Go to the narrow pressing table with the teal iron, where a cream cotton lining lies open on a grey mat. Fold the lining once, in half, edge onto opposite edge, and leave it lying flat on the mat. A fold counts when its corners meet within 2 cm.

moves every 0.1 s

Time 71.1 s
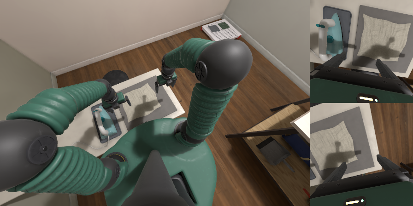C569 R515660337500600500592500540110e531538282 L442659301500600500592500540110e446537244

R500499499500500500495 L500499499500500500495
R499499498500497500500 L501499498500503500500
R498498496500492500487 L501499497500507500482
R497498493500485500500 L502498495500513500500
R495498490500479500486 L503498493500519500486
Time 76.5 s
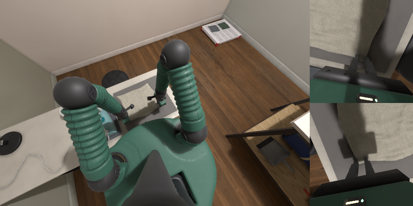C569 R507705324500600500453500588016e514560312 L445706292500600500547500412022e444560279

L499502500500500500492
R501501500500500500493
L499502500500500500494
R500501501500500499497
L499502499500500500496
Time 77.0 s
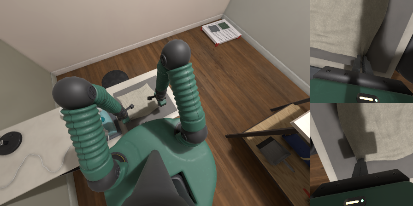C569 R508705324500600500453500588000e514560313 L444706292500600500547500412003e443560279

hold
L499502500500500501497
hold
L499502500500500500500
hold
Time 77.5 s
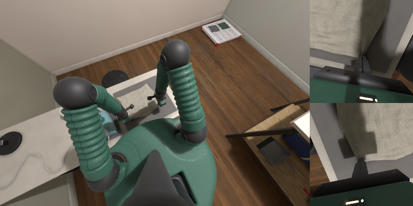C569 R508705324500600500453500588000e514560313 L444706292500600500547500412002e444560279

hold
L500501500
R499500500 L500500500
R499499500 L500499500
R499497499 L500497500
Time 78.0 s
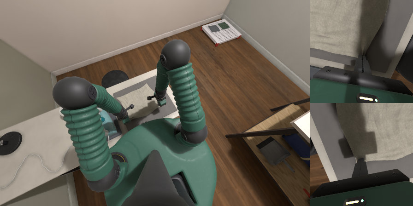C569 R508705324501600500453500588000e514560312 L445705291500600500547500412002e444560278

R499495499 L500494500
R499491500 L500491500
R499489500 L500490501
R500492500 L500493500
hold
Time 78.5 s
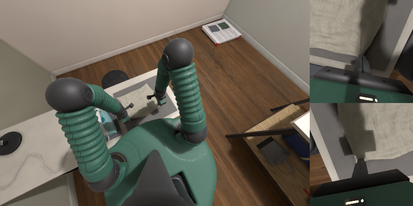C569 R507702324501600500453500589000e516557310 L445702292500600500547500412002e443557276

hold
hold
hold
R499489496500500501531
R498480493
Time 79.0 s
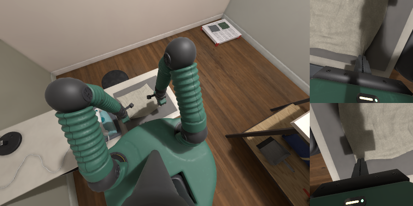C569 R507699323500600500453500588008e517556308 L445702292500600500547500412002e443557275

R497477490
R496480489
R497487492
hold
hold
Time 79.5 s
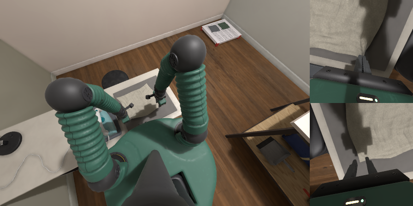C569 R506693320500600500453500588031e520550302 L445702292500600500547500412002e443557276

hold
hold
R501506502
R502514505
R503518506501499500500
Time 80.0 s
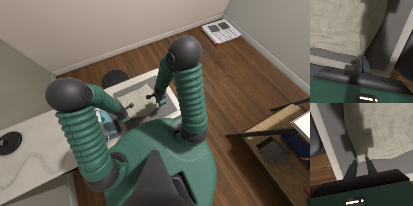C569 R506697322500600500453500588031e519552305 L445702292500600500547500412002e443557276

R503517506
R502515503
R501513501500500500500
R500511499
R500510499
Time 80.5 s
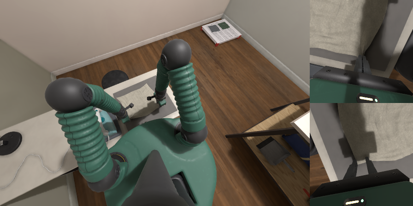C569 R507705323500600500453500588031e515559311 L445702292500600500547500412002e443557275

hold
hold
R501502500
hold
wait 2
R500502500500500500492
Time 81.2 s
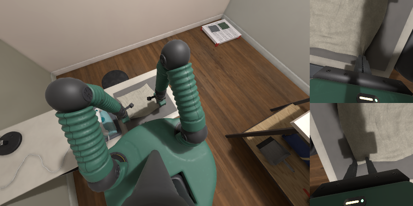C569 R507705324500600500453500588031e514560312 L445702292500600500547500412002e443557276

R501503500
hold
R502503500500500500492
hold
R501503501500500500492
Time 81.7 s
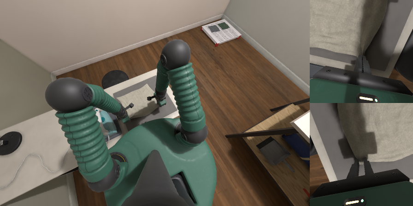C569 R507705324500600500453500588013e515560313 L445702292500600500547500412002e443557276

hold
R501503500501500500495
hold
R501503500500500500497
hold
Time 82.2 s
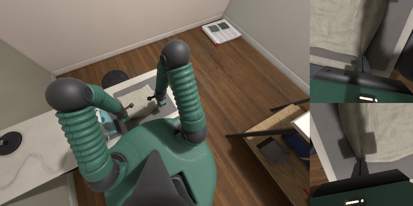C569 R507705324499600500452499588002e515560312 L445702292500600500547500412002e443557276

hold
hold
R501503499500501500497
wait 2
R501501499
R501499499
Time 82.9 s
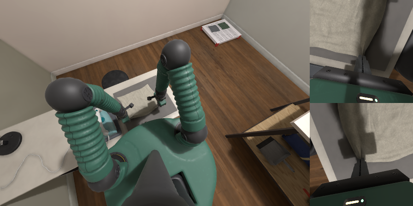C569 R507705324499600500453499588002e515560312 L445702292500600500547500412002e443557276

R501497499
R500495499
R499491500
R499489500
hold
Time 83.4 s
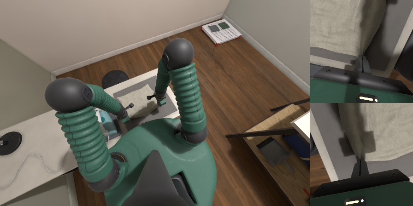C569 R507702324499600500453499588002e516558310 L445702292500600500547500412002e443557275

R500497499
hold
hold
hold
R498489502500499499500 L498489502
R495479506 L497479506
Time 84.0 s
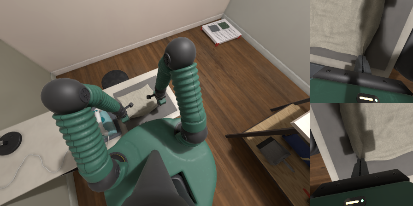C569 R506699324500600500452500588002e517556308 L444699292500600500547500412002e443556274

R492470511 L494471511
R490467516 L490467517
R485471526501500500500e509490491 L484471526501500501500
R480479535501500501500e501500500 L479479535
R476489542e496510511 L476489542
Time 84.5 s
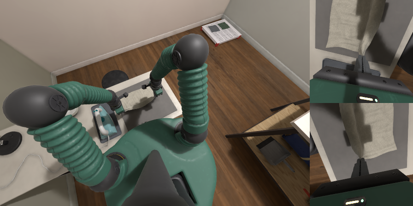C569 R498686339500600501452499588002e522550304 L436686307499600501547501412002e435550266

R475497545501500501500e493517519 L474497544501500500500
R477505542e491521522 L476505542502501501500
R480512536502500501500 L478512537
R484520529 L483519529502500501500
R488524523502500501500 L487524522
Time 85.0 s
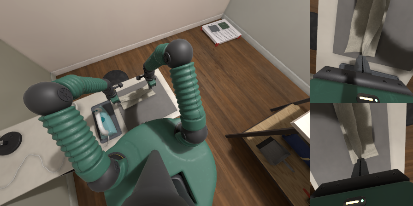C569 R488693358499600502452498588002e518562314 L425692326499600502547502412002e427561274

R491523516 L491524516502500501500
R494520511502500501500 L494520511
R497516506 L496516506
R498513503 L498513503
R499508501 L499508500
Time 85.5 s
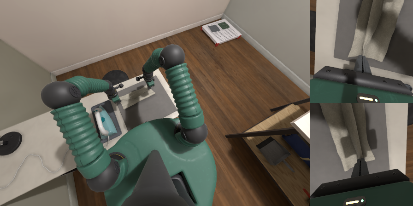C569 R485702362498600503452496588002e514571320 L423702330498600503546504412002e425570281

hold
hold
hold
hold
L498498504
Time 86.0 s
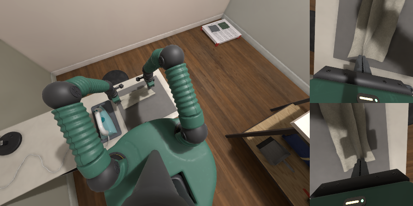C569 R485703362498600504452496588002e514572321 L423703330498600504546504412002e425571281

R500498499500500500540 L496498508500500500540
R500499499500501500540 L497499506500499500540
R501499499500501500540 L499500501501499500540
R501500499501501500531 L501501499501500500533
R501501498 L501501498
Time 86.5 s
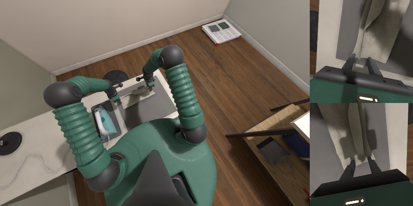C569 R486703362498600504454495589048e514572321 L422703333498600504547505412048e425572282

R501502498500500500500 L501502498
R501502500 L500502500
R498501506 L497501507
R493499512501500500500 L493499514501500501500
R490498516 L491498519
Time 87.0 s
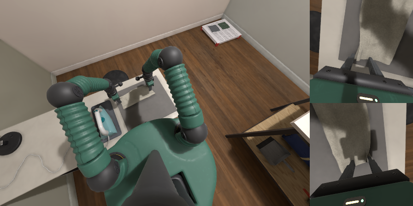C569 R484704366498600504454495588048e513574322 L420704337497600505547505412048e424575283

R488498518501500501500 L490498521502500501500
R488498520501500501500 L490498519
R489498520 L493498516
R490498518502500501500 L496498509
R491498514
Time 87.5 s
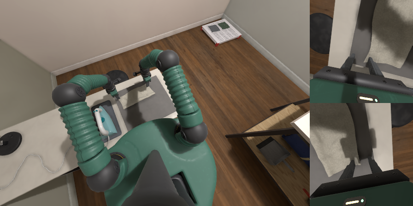C569 R478704376497600506454493588048e512581324 L416704344497600506547506412048e423580285

R495498507
hold
hold
hold
R500500500 L500500500
R500502500 L500502500
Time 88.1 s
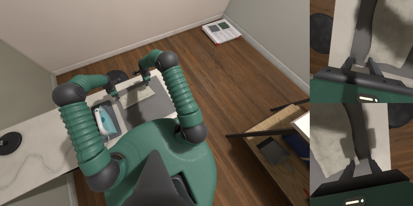C569 R477704377497600506454493588048e511582325 L416704345497600506547507412048e423580285

hold
R500499500 L501498499501500500500
R500491500 L501491499
R501482499 L500482499
R502473496 L501473497
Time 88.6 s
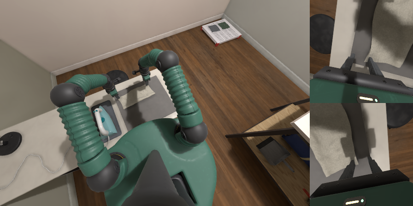C569 R477702377497600506454493588048e512581324 L416702345497600507547508412048e423578284

R503467494 L502467493
R507463489499499500500 L504463488499500500500
R510462484 L506463483
R513463479498500499500 L507463479498500499500
R514465478 L507465477
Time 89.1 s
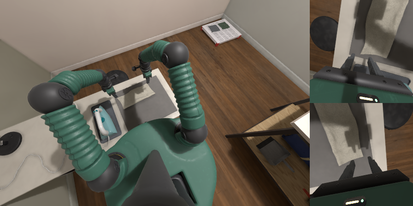C569 R481684371497600505453494588048e517565317 L418684338497600506547507412048e425563275

R511472482 L506472481
R508480487499500499500 L505481487
R504490493 L503490493
hold
R500500499499500500500 L500499500499500499500
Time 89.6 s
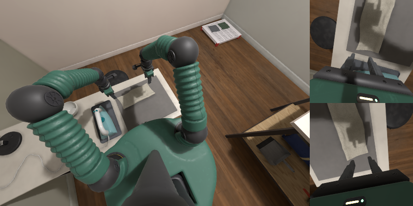C569 R484675366498600505453495588048e520558312 L420675333497600505547506412048e426556269

R501499499
hold
hold
hold
hold
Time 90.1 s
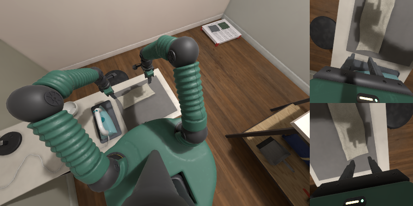C569 R485675366498600504453496588048e520558312 L420675333498600504547505412048e426557269

L500499499
hold
hold
hold
hold
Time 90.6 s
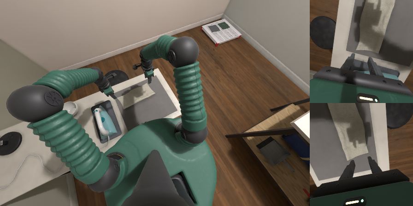C569 R485675366498600504453496588048e520558312 L420675333498600504547505412048e426557269

done
